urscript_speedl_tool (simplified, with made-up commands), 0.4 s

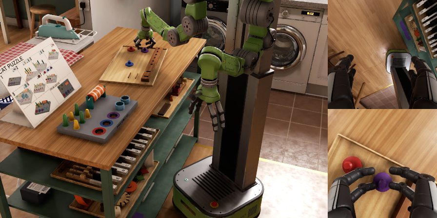R -120 985 2332, -10 94 32, 95 0 31, 27, tips 18 -22 131, 18 21 130, -18 21 131, -18 -21 130. L 170 840 1287, 0 100 0, -58 0 82, 126, tips 18 74 147, 18 -74 147, -18 -74 147, -18 74 147. Base. Camera 1016, 0 53 85, 100 -1 0

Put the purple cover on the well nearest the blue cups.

right: speedl(in_tool([-0.002, -0.002, 0.008, 0.00, 0.00, 0.00]), a=5)
right: rq_move(224)
right: set_thumb([0.000, 0.010, 0.000])
right: set_index([0.000, -0.014, 0.000])
right: set_middle([0.000, -0.014, 0.000])
right: set_ring([0.000, 0.014, 0.000])
left: speedl(in_tool([0.000, 0.000, 0.000, 0.00, 0.00, 0.00]), a=5)
left: rq_move(0)
left: set_thumb([0.000, 0.000, 0.000])
left: set_index([0.000, 0.000, 0.000])
left: set_middle([0.000, 0.000, 0.000])
left: set_ring([0.000, 0.000, 0.000])
set_base([0.000, 0.000, 0.000])
